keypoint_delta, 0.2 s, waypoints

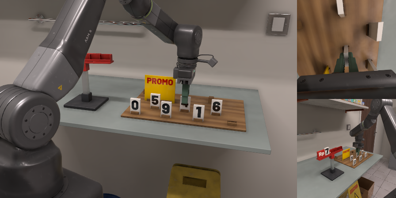R 136 364 1017, 0 100 0, -26 0 -96, 9. Camera 419, 1 34 94, 100 -2 0

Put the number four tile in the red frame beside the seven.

R494474501498500492502500509
